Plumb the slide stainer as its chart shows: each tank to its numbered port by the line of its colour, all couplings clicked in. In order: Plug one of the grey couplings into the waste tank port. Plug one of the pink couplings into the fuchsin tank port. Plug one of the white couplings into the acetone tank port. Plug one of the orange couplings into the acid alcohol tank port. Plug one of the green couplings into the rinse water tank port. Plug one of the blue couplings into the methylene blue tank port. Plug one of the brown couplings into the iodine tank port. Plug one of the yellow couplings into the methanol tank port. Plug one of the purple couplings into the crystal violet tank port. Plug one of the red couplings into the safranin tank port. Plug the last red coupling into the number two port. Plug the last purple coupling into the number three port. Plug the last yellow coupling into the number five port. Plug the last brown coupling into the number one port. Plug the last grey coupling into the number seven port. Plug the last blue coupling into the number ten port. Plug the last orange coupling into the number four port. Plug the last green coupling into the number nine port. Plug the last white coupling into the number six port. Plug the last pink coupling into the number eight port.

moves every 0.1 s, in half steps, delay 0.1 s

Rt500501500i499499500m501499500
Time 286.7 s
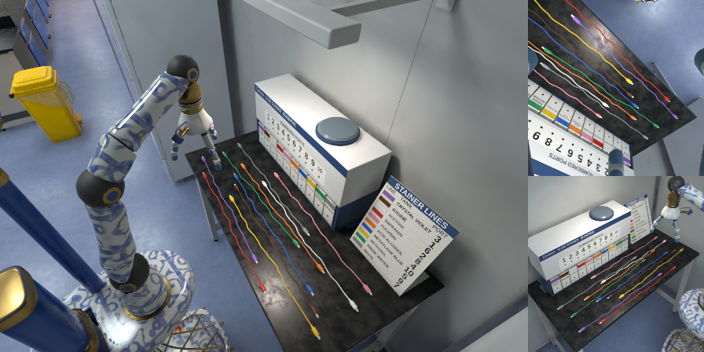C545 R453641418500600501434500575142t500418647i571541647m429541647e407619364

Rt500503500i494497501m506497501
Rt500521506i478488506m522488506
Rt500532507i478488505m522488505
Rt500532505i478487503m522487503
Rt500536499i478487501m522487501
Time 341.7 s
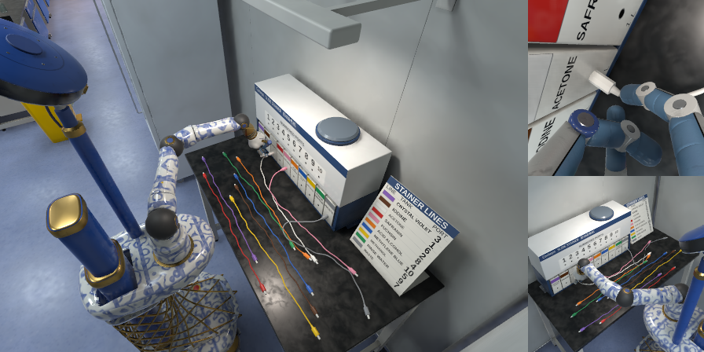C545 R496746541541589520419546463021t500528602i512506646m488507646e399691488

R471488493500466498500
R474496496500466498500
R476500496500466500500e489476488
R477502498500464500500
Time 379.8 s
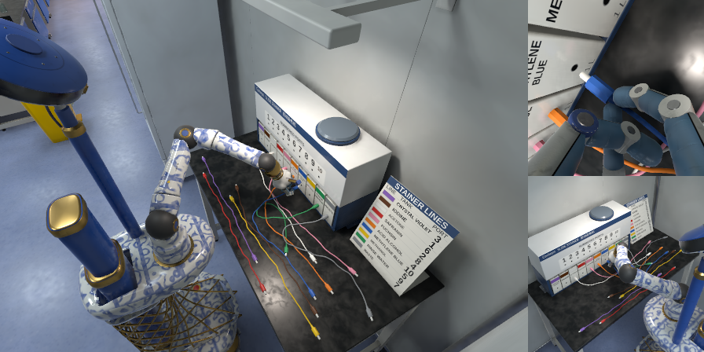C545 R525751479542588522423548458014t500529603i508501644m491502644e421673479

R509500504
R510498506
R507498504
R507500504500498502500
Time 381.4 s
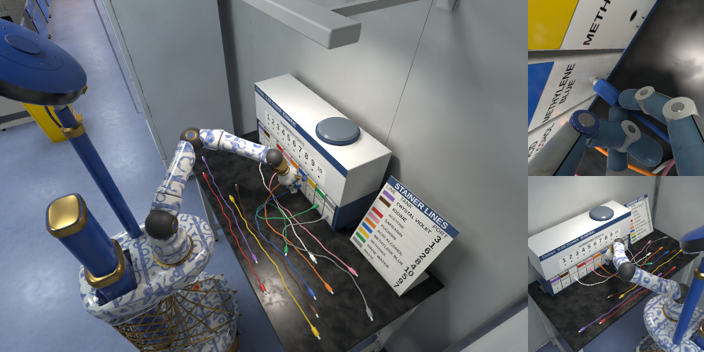C545 R531750482539590521421544457019t500529602i508508645m491508645e428675479

R522494513
R517496510
R512498505
R502504501
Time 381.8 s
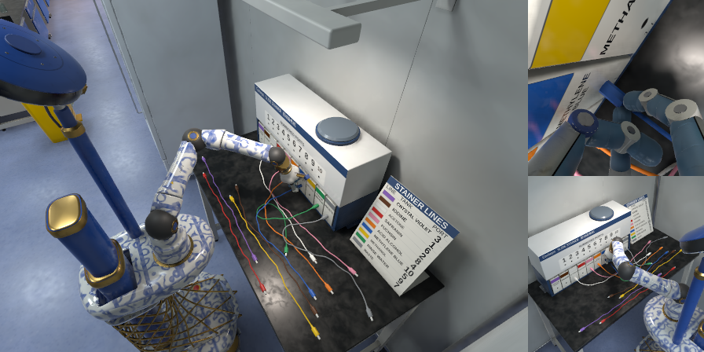C545 R533749484538590521421544457023t500529603i508512646m491512646e429676478

R493510496t500500498
R490510494i486490491m514491492
R491508496e489504505
R495504497
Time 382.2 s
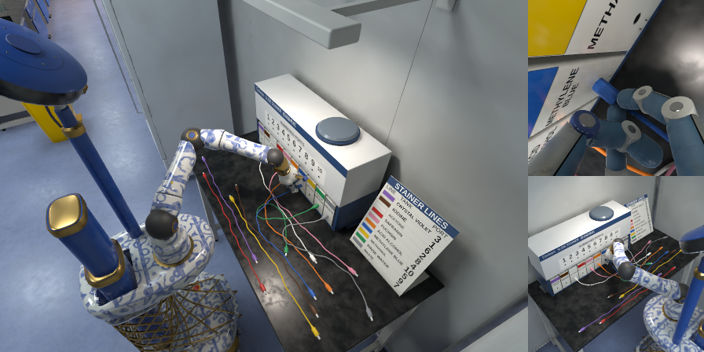C545 R531750483539590521421545457015t500528601i508505644m491505644e428675479

hold
hold
Rt500500502i508505500m492505500
Ri509505499m491505499
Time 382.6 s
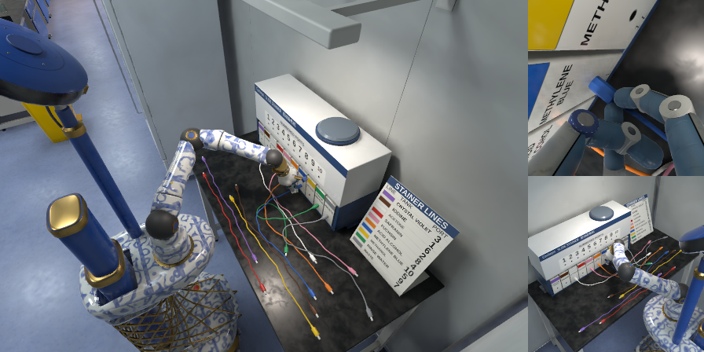C545 R531751482539589521422545457015t500529601i509503643m491503644e427676479

Ri509505499m492506499
Ri504503501m496503501
Rt500500499i499500503m502500503
Rt500500498i496499502m504499502
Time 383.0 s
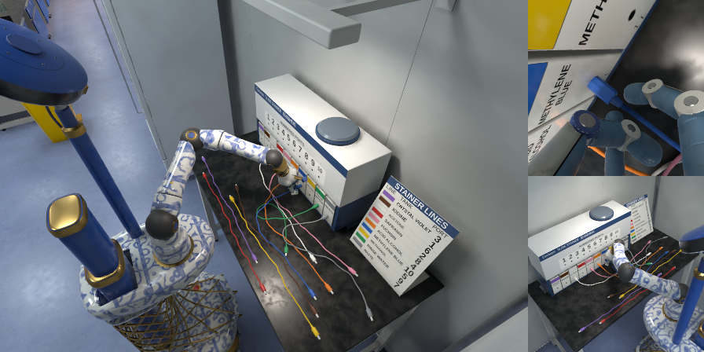C545 R530751482539589521422545457027t500528603i516508643m483508644e427676479

Ri496499502m504499502
Rm503499501
Rt500500501
hold
hold
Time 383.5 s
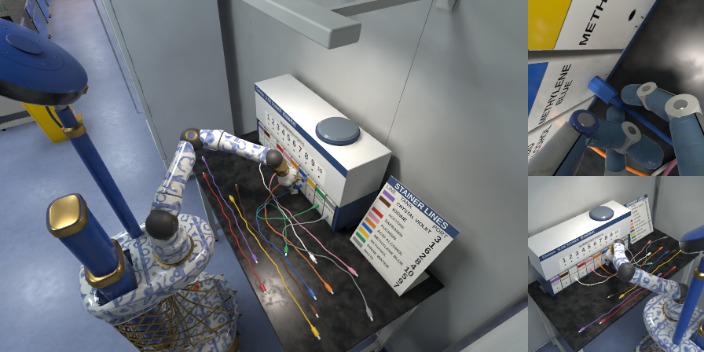C545 R530751482539589521422545457022t500529601i513507646m488507647e427676479

R491486496500496500500t500500501
R478472493500490500500
R463466491500484500500
R452470491500476500500
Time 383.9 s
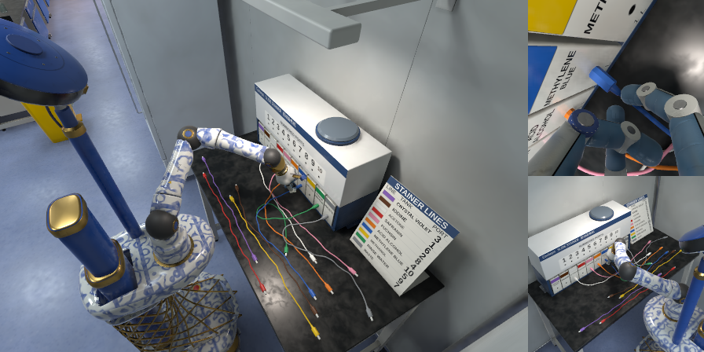C545 R527747481538589524424545453021t500529603i512507646m488506646e425673478

R443482496500470500500t500500499
R438492499500466500500
R436498502502464500500e471468483
R436504502502464500500
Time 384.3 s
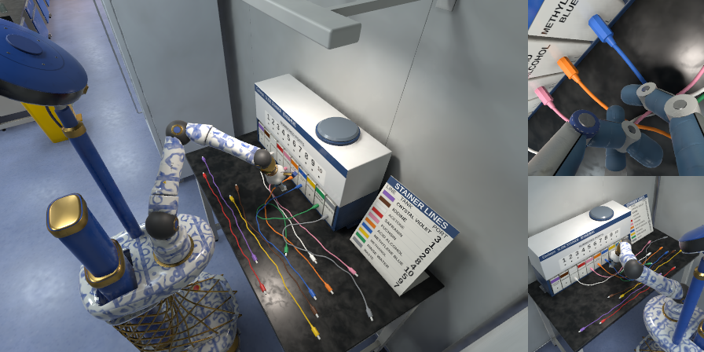C545 R514743481533589533438546437021t500529602i512507646m488506646e418663473

R437506504500464500500
R437506504500462500500t500500501
R437504504500462502500
R437504504500464502500
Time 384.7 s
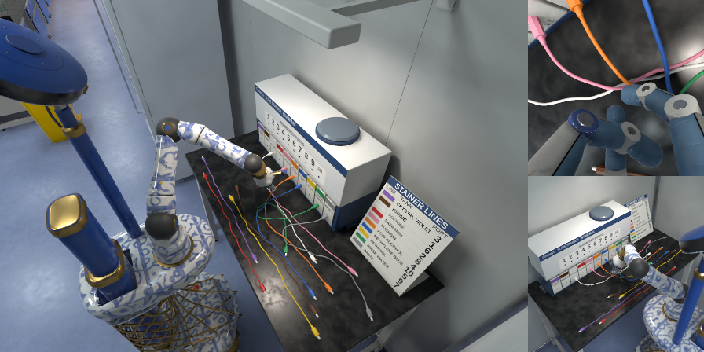C545 R500744482523588541458548423021t500529602i512507646m488506646e412657469

R437504504500464500500e483480482
R437504504502464500500e483482482
R437506504502464501500t500500499e487482481
R436506502500464502500e489484480
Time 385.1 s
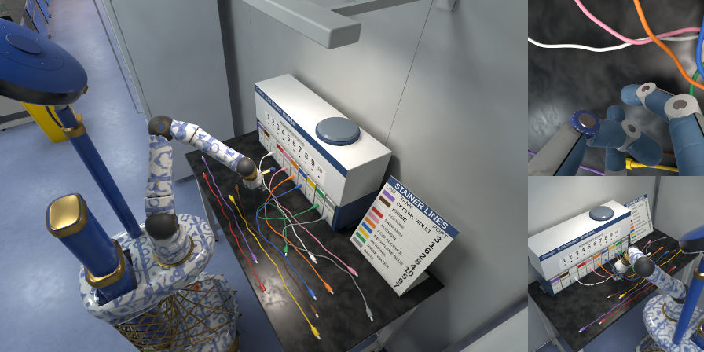C545 R485745483512587547481549415021t500529603i512507646m488506646e407652464

R437504504500464502500e489484482
R439506505500464502500e490486484
R444512506500466502500e495492489
R452518506500470502500t500500501e499498496
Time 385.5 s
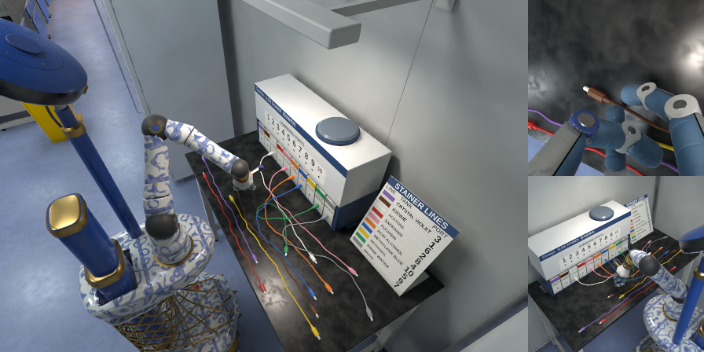C545 R471747484498587549505549413021t500529602i512507646m488506646e404648460

R461528508500474502500e506506509
R472536511500478502500e513514517
R484536510500486500500e515518519
R494528508502492500500e513516517
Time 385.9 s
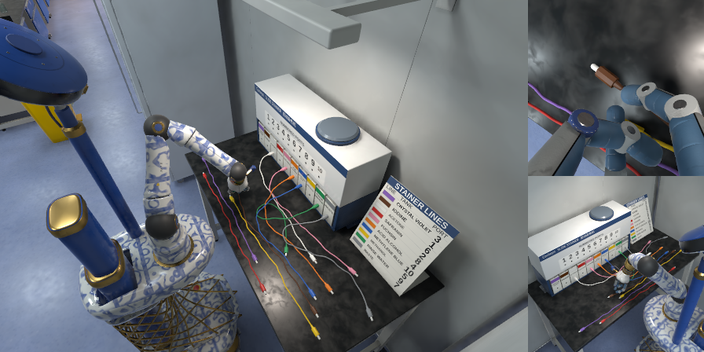C545 R463754486488587548520549416021t500529603i512507646m488506646e405649461

R497516503t500500499
hold
hold
hold
R500502506
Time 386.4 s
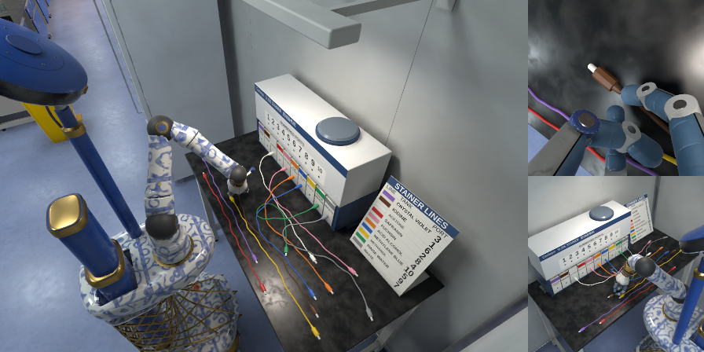C545 R462757486487587548522550416021t500529602i512507646m488506646e407651464

R499506513500502500500t500500501
R499512513
R501518510500502500500
R501516506
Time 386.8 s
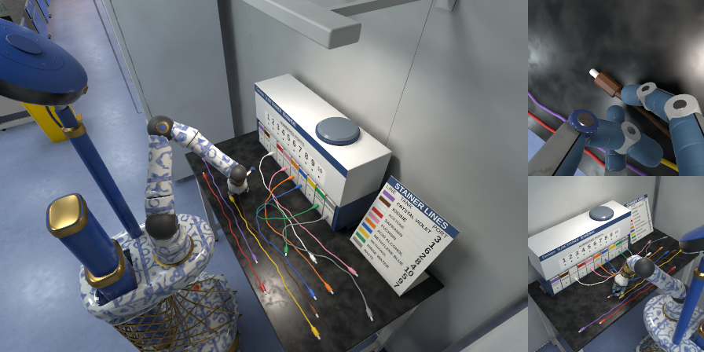C545 R462758488488587549522550416021t500529602i512507646m488506646e407652465

R500510502
R498506500t500500499
Ri499501501m500502501
Ri499502502m499503502
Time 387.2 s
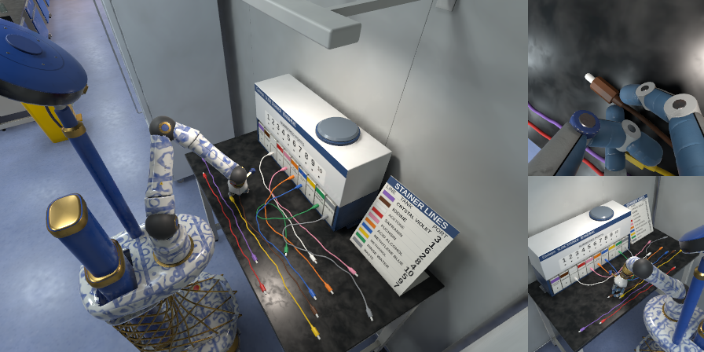C545 R462761489488587549521550416020t500529602i512506646m489505646e407654466

Ri499503503m499505502
Ri490497498m510497497
Rt500500501i482492488m519492488
hold
Ri485496490m516495490
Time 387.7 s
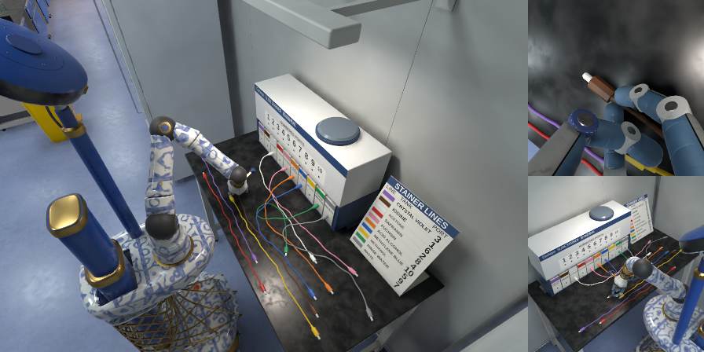C545 R462761489488587549521550416014t500529602i508501645m491502645e407654466

Ri486500493m515499492
Rt500500498
hold
hold
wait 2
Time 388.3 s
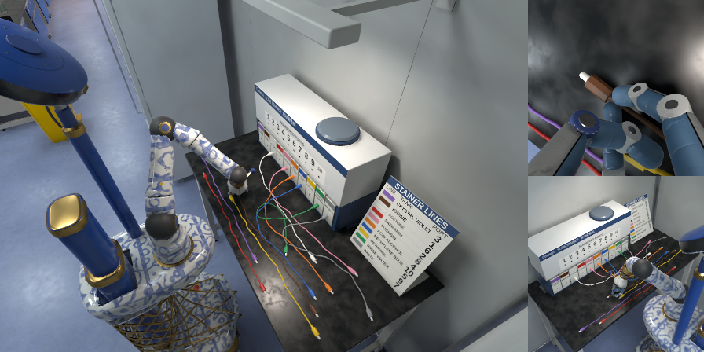C545 R462761489488587549521550416014t500529601i509500644m492501644e407654467

R500482500500502500500
R501462504500508500500
R503446514500514500500e464476474
R507442527500522500500
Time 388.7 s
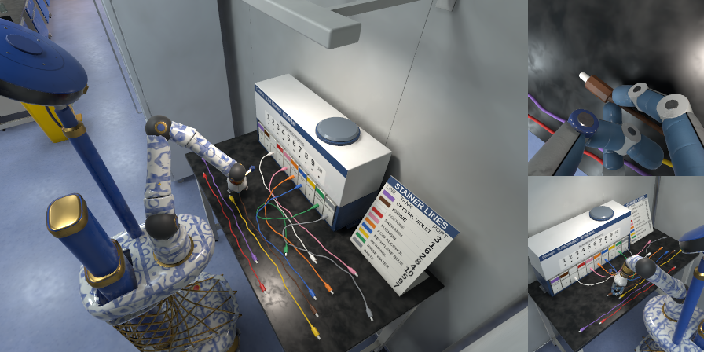C545 R462755490490587549517550415014t500529601i509500644m492501644e405651464

R509456545498530500500
R512474557500534500500
R514488563500536500500
R514494563500538500500
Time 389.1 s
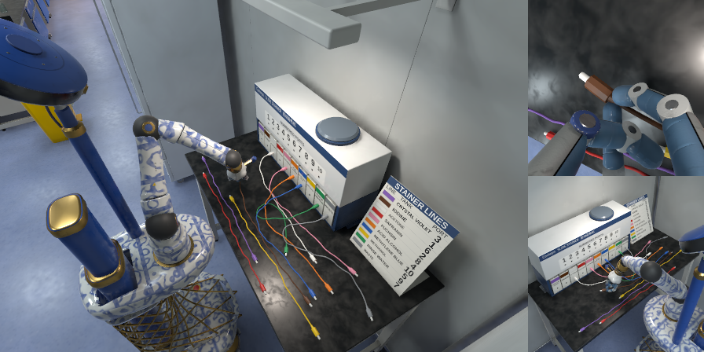C545 R465747501501587549498549413014t500529601i509500644m492501644e396649461

R516496562500538500500e463530526
R516498564502538500500e466536529
R514498564502538500500e468538529
R514496564500536500500
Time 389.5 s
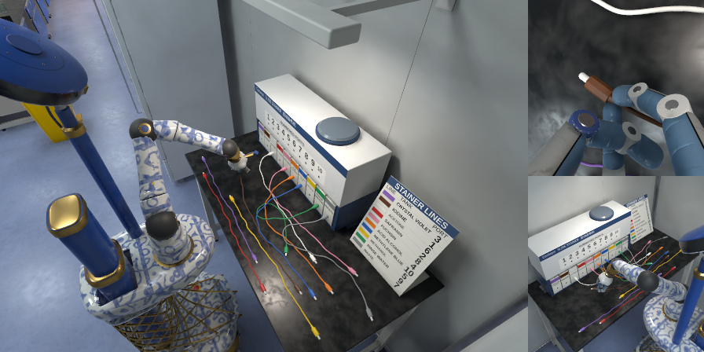C545 R469746515515587546472549417014t500529601i509500644m492501644e389655466

R514498564500536498500
R514498564501538498500
R514498564502538500500
R516498564500538500500
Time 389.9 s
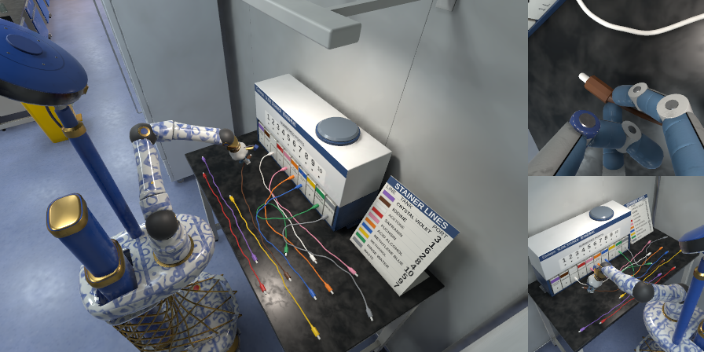C545 R472746529527588540450548428014t500528601i509500644m492501644e383665473

R517498566500538500500
R517496566502536500500
R520500561502534500500
R523506556502532500500
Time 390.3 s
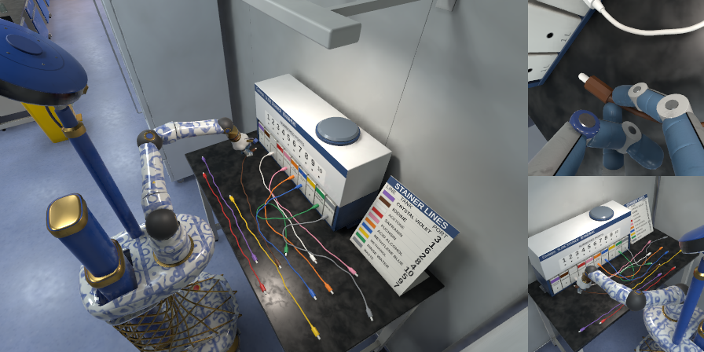C545 R476746543537588530432547444014t500529601i509500644m492501644e383678481

R526514547502526500500
R530518538502520500500
R530518528502514500500
R523516519502508500500
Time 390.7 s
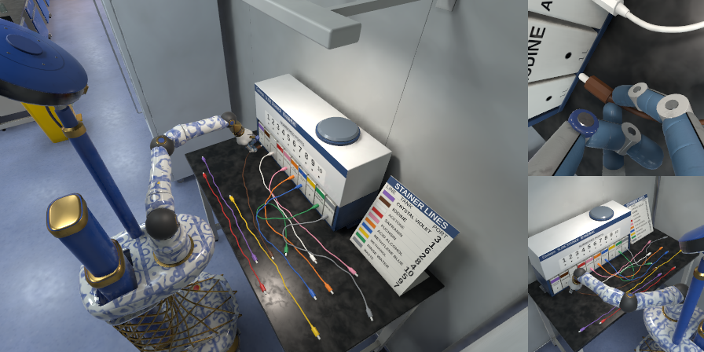C545 R482749552542588522423548458014t500529601i509500644m492501644e391690487

R513510509502504500500
hold
hold
hold
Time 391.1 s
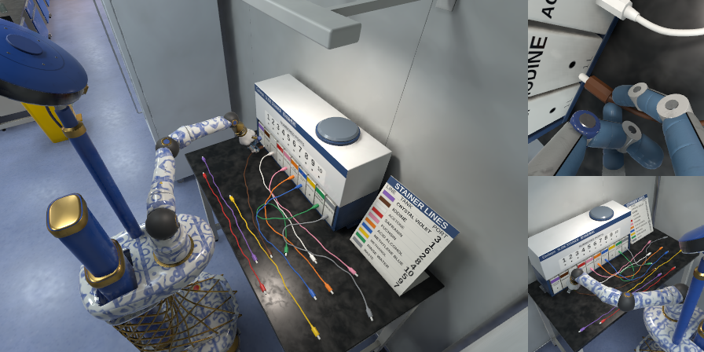C545 R485751554543588521422548460014t500529601i509500644m492501644e395693489

R504500501500502502500
R507500502500504502500
R508500500500504502500
R504500501
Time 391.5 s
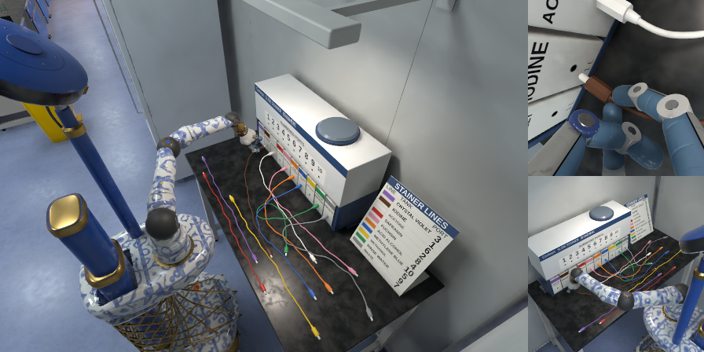C545 R486751554543588520420547462014t500529601i509500644m492501644e396694489

R502500501500502500500
hold
hold
hold
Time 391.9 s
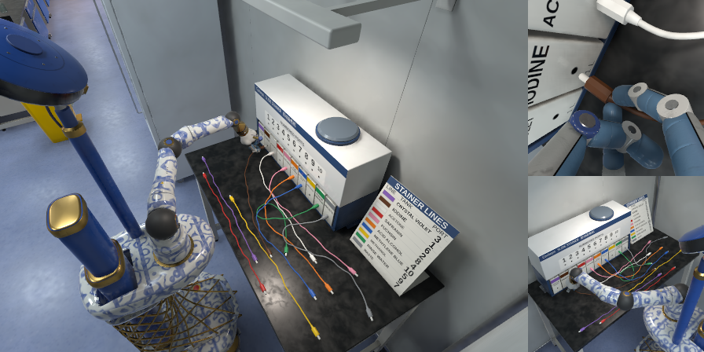C545 R486751555543588520420547463014t500528601i509500644m492501644e397694489

R504498501
R507498502
R507498504500502502500
R507498504
R507500502500500500500
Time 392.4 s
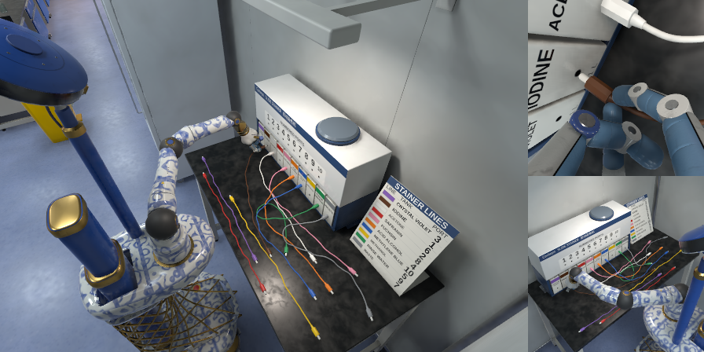C545 R487751555542588520419547463014t500529601i509500644m492501644e399694489

R507500502
R507498504
R509496504
R512496505
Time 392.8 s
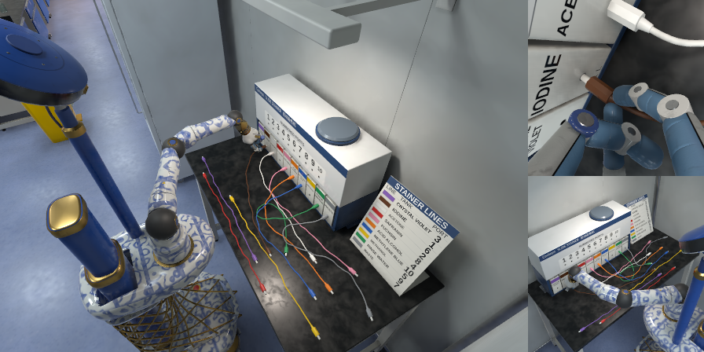C545 R489751556542589520419546463014t500529601i509501645m492502644e401695490

R514496505
R511498503
hold
hold
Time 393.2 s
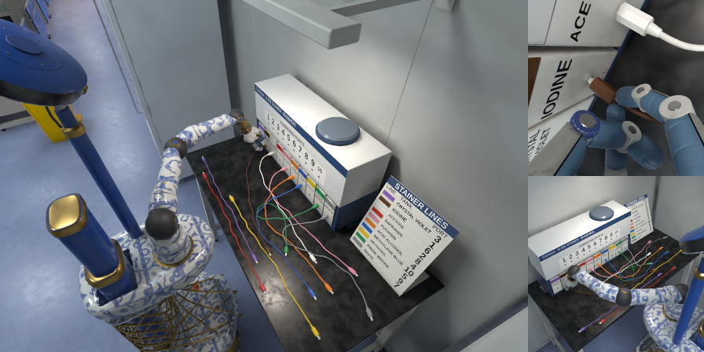C545 R490750557542589519419546463016t500529601i509504645m492505645e404695490

R509502504
R514502507
R518500508
R520496507
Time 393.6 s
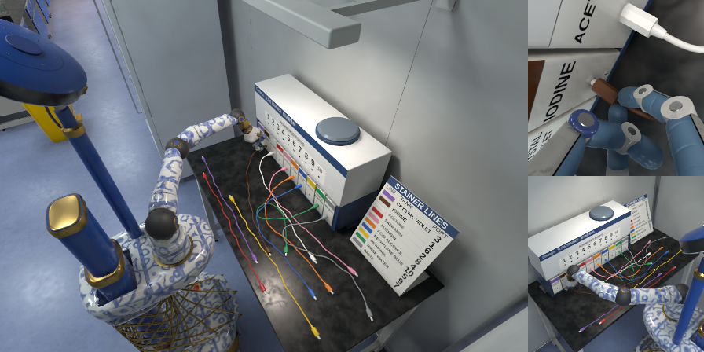C545 R491750558542589519419546463017t500529601i509507646m492507645e405695490

R523494509
R523494509
R520498507
Rt500499500
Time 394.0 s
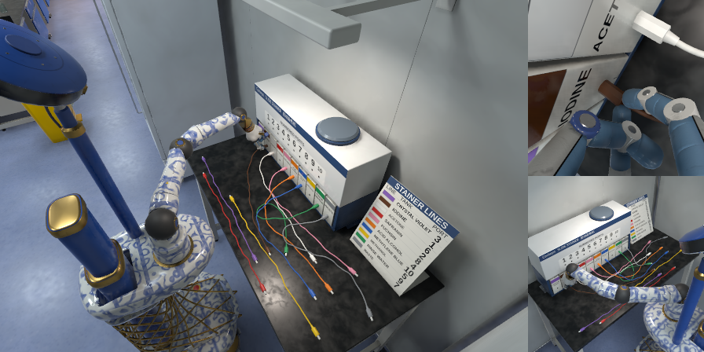C545 R493749559541589519419546463022t500529601i509511647m492512646e409696490

R504506499
R495510495
R492512494t500500501i485491492m514490491
R492510494i486496493m514494492
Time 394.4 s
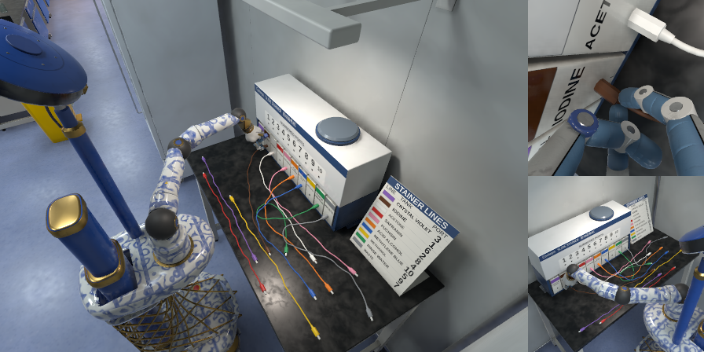C545 R492750558542589520419546463016t500528601i509506646m492506645e407696490

R495506495
hold
hold
Rt500501501i506503500m496503499
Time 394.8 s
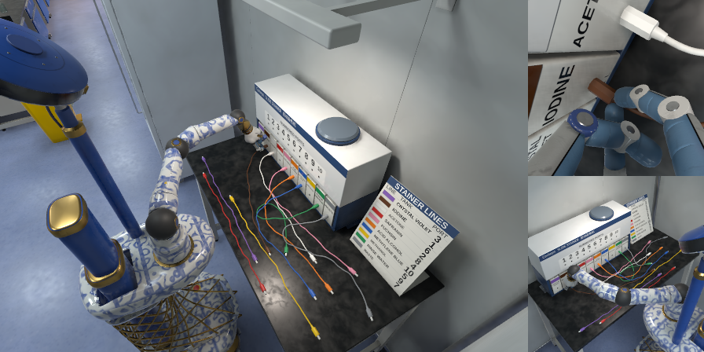C545 R491751557542588520419547464014t500528602i508503645m491503644e404696490

Rt500500499i509505499m491505499
Ri508506499
Ri506504501m493505501
Ri499501502m501501502
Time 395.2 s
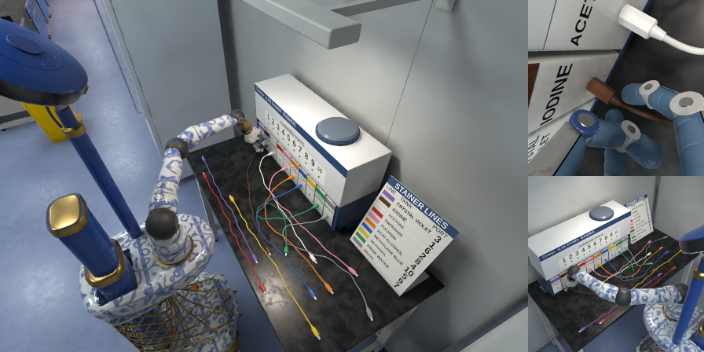C545 R491751557542588520419547463025t500528601i515507644m484507643e404696490

Ri497499502m504499502
Rt500500501i496499501m505498502
Rt500501502
hold
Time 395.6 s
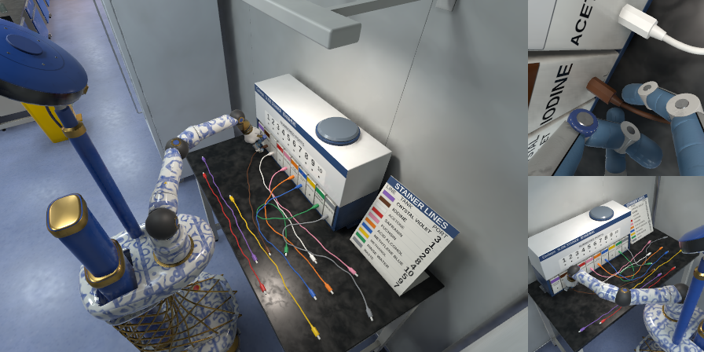C545 R491751557542588520419547463023t500528601i513507646m487507646e404696490

hold
hold
R494486491500494500500
R485472481500488500500
R478466469500482500500e456466489
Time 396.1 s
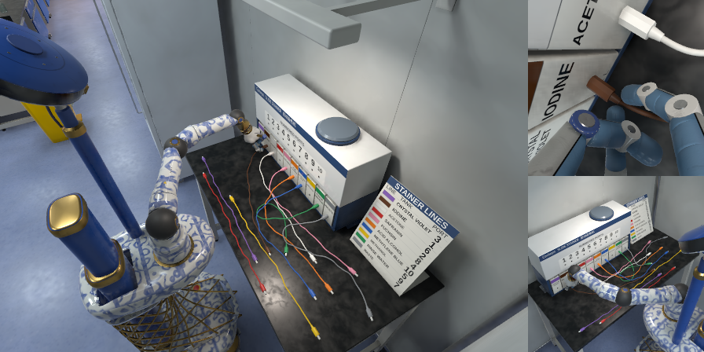C545 R490749556542588521421547461022t500529603i512507646m488507646e403694489

R474470455500476498500e448452482
R475478440500470498500e450438474
R476488430500466500500e461434469
R477498427498464500500
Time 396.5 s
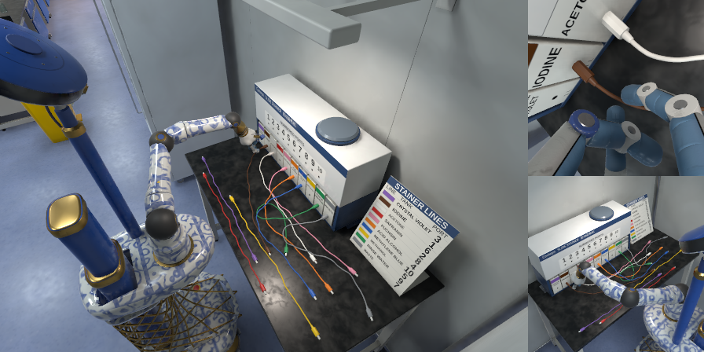C545 R485744545537588530431548446022t500529603i512507646m488507646e393683485

R479502425498464500500
R479504425498464500500
R479504425498464499500
R479504425498464499500t500500499
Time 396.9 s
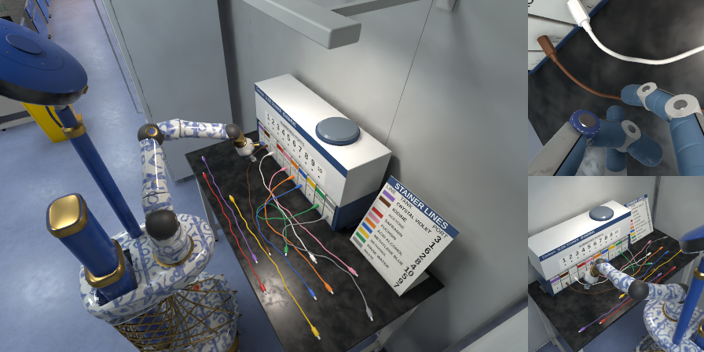C545 R479744529528588539449548429022t500529603i512507646m488507646e389668477

R481504424500464500500e517450463
R481504426500462502500
R481502426498462500500
R481502426498464500500t500500501
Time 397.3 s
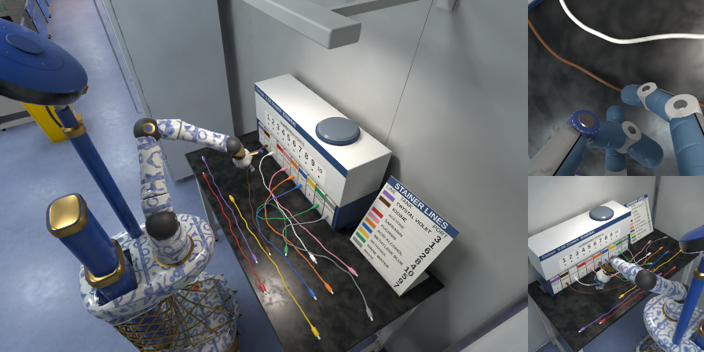C545 R474745513516587546471549418022t500529602i512507646m488507646e392656468

R479502427498464500500
R482502428498462500500
R481504426500462502500e533478475
R481504426500462502500
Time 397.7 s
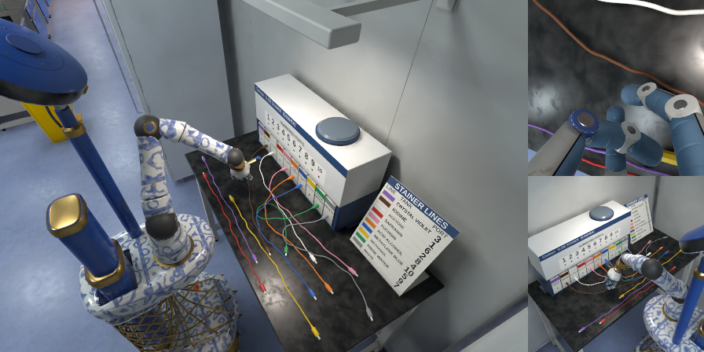C545 R469745497503587549495549413022t500529603i512507646m488507646e398648459

R481502426498462500500t500499499
R482504428498462500500
R482506430499464502500
R484512438499466502500
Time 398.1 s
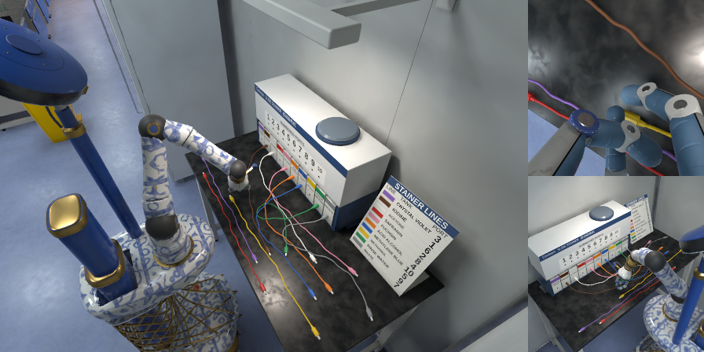C545 R465747481489587549520550416021t500528602i512507646m488507646e405643453

R485518448498468500500e534506504
R488526462498472500500t500500501e531514517
R490532478500478500500e530518521
R493532489500484500500
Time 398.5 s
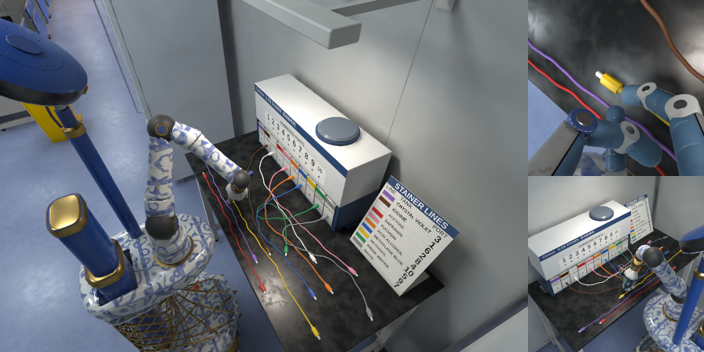C545 R461751470479587545538550422021t500528602i512507646m488507646e413644453

R493528498498490500500
R496518501498496500500
R500506500500498500500t500500499
hold
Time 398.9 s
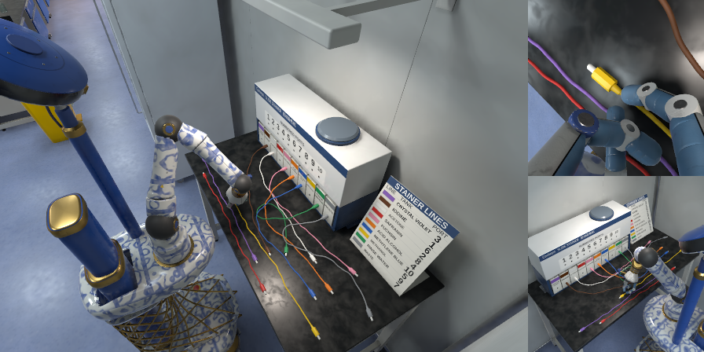C545 R460756470475587543543550425021t500528603i512507646m488507646e417647457

hold
R498502507
R495506512500502500500t500500501
R493512512
